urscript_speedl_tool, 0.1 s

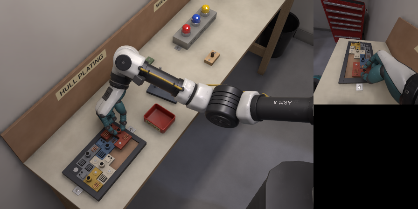R -125 896 523, 24 90 -37, -84 0 -55, 4, tips 15 33 124, 16 58 125, 7 45 63, -10 43 56, -22 42 51. Base. Camera 945, 0 82 57, 100 0 0

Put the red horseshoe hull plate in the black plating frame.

speedl(in_tool([-0.014, 0.001, 0.025, 0.00, 0.00, 0.00]), a=5)
rq_move(255)
set_thumb([0.000, 0.000, 0.000])
set_index([0.000, 0.000, 0.000])
set_middle([0.000, 0.000, 0.000])
set_ring([0.000, 0.000, 0.000])
set_little([0.000, 0.000, 0.000])
set_base([0.000, 0.000, 0.00])
